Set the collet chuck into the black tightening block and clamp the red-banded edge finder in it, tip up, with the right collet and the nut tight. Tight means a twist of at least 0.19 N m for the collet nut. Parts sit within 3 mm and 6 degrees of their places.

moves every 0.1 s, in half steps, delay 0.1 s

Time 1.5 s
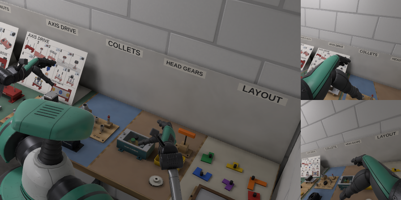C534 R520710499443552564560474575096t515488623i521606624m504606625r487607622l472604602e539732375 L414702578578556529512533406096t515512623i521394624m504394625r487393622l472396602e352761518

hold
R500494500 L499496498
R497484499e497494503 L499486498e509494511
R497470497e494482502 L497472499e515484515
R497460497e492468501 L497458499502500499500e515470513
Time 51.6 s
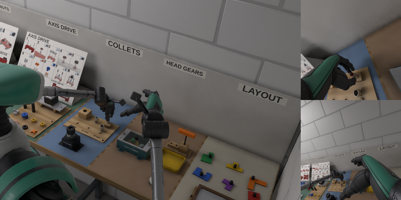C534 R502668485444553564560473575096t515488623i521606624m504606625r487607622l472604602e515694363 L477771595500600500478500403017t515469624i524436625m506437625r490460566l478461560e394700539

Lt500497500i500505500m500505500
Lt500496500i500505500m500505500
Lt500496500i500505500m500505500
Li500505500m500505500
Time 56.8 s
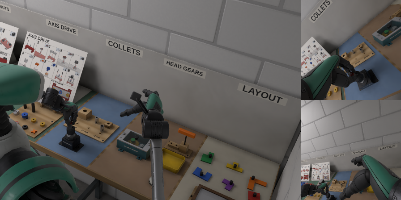C534 R502668485444553564560473575096t515488623i521606624m504606625r487607622l472604602e515694363 L436755559499600500454500411004t515464625i524444626m506446625r490458560l479460555e343678535

L500512500
L500508500
L500504500t499494498m500502499
hold
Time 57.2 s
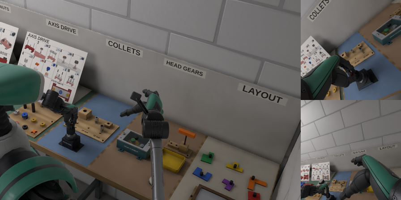C534 R502668485444553564560473575096t515488623i521606624m504606625r487607622l472604602e515694363 L436757560499600500454500411004t515464625i524444626m506446625r490458560l479460555e343679535

hold
hold
L500498500500496500500t500497499m500502499
L499498498500494500500t500499500i500501500m500501500
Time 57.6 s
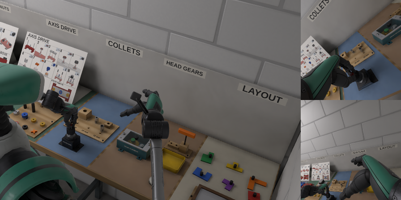C534 R502668485444553564560473575096t515488623i521606624m504606625r487607622l472604602e515694363 L436757560499600500454500411004t515464624i524444626m506445625r490458560l479460555e343679535

L499498498500492500500t500501500i500499500m500499500
L500498500500492500500t500501500i500498500m500498500
L500498500500490500500t500502500i500497500m500497500
L500498500500490500500t500503500i500497500m500497500
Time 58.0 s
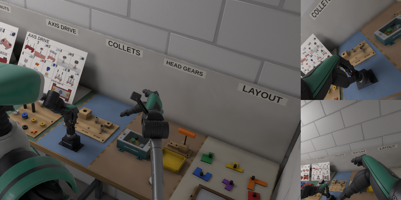C534 R502668485444553564560473575096t515488623i521606624m504606625r487607622l472604602e515694363 L436757559500600500460500409007t515465625i524443626m506444626r490458560l479460555e344680536

L499498498500492500500t500507500i500493500m500492500r500500502l500500501
L499498498500492500500t500511500i500488500m500487500r500501503l500500502
L499498498500490500500t500515500i500484500m500483500r500502503
L500500500500490500500t500512500i500487500m500486500r500501503l500500502
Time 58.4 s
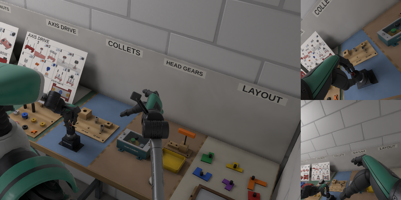C534 R502668485444553564560473575096t515488623i521606624m504606625r487607622l472604602e515694363 L435757559500600500466500406025t515474625i524433626m506433626r490459563l478460556e345681536

L500508500500486500500m500492500l500500502
L500518500500482500500r500500502
L500522500500480500500
L500522500500480500500l500501501
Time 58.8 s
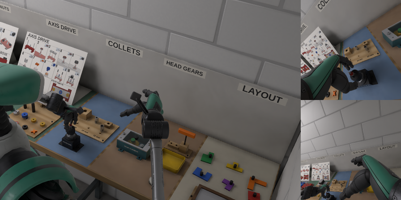C534 R502668485444553564560473575096t515488623i521606624m504606625r487607622l472604602e515694363 L436759559500600500476500403045t514483625i524423626m506423626r490460565l478460558e347683537

L499522498500480500500
L499520498500474500500
L500512500500444500500e548528514
L501504502502410499500l501500500
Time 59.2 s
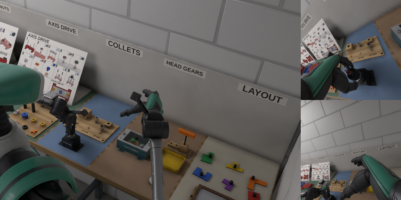C534 R502668485444553564560473575096t515488623i521606624m504606625r487607622l472604602e515694363 L435763559500600500495500400046t514484625i524423626m506423626r490460566l478461559e351687538

L503500501502392499500
L502500499500396500500
L499498498498432501500
L499498498
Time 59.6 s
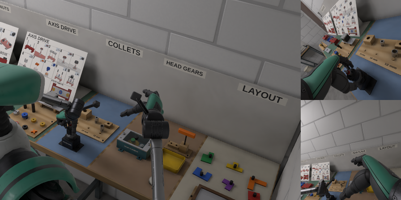C534 R503668485444553564560474575096t515488623i521606624m504606625r487607622l472604602e515694363 L436764559500600500561500421046t515484625i524423626m506423626r490460566l479461559e366696540

L497498499501496502500
hold
L500500500500500500500
Lt500496500i500504500m500503500
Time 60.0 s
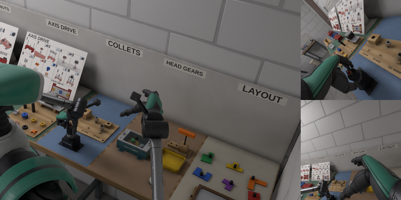C534 R502668485444553564560473575096t515488623i521606624m504606625r487607622l472604602e516694363 L435764559499600500565501424046t515484625i524423626m506423626r490460566l479461559e369698540

Lt500494500i500506500m500506500
Li500506500
Lt500494500i500506500m500506500
Lt501500500i500506500m500506500
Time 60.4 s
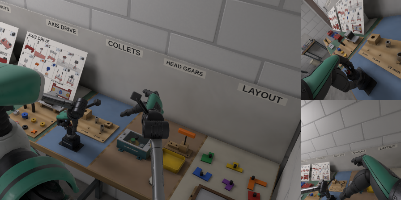C534 R502668485444553564560474575096t515488623i521606624m504606625r487607622l472604602e516694363 L435764559500600500565500424036t515479625i524429626m506428626r490460566l479461559e369698540

Li499501500m500506500
Lt500500499m500503499
Lt500492499i499505499
Lt500487497i500507498m500503498r500500498l500500498
Lt501487498r500500497
L500498500500508500500t501489498l501500497
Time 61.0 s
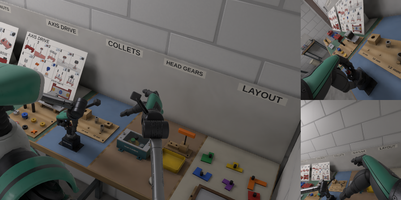C534 R502668485444553564560474575096t515488623i521606624m504606625r487607622l472604602e516694363 L435764559500600500565500424032t515478625i524430626m506432625r490460565l479461559e369698540

L500498500500546500500i499507499m500504499r500500497
L500498500500588500500r500500497l501499498
L500498500500612500500l500500498
L500498500500616500500r500500497l500500498
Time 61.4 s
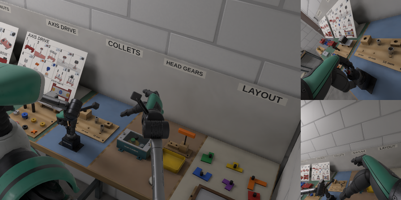C534 R502668485444552564560474575096t515488623i521606624m504606625r487607622l472604602e516694363 L435764559500600500539500408032t515477624i524430626m506432625r491460562l480461556e362694540

L501498497500616500500t501489498i499508498m500505498l500500498
L501500497500616500500t501487497i499509498r500499497l500500498
L500500496498608501500t501486497i499510498m500506498l500499498
L498500494498600501500
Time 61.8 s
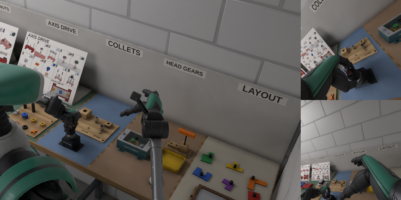C534 R502668485444553564560474575096t515488623i521606624m504606625r487607622l472604602e515694363 L435764560499600500458500409031t515477624i524430626m506432625r491460559l479460553e345682536

L498500496498586501500t501487497m500507498r499499499l500499499
L498500496497572499500r499499499l500499499
L498500496497562499500
L498500494498558501500
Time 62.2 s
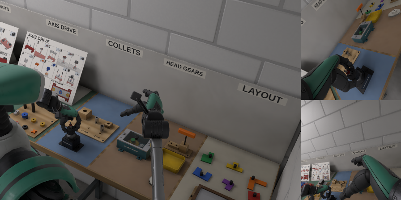C534 R502668485444553564560474575096t515488623i521606624m504606625r487607622l472604602e516694363 L436764560499600501412499452031t514476624i524429626m506431625r490459557l479459552e340676533

L498500494498558501500r500498499l500499499
L498500496496558502500
L498500494496560502500
L498500494498562501500
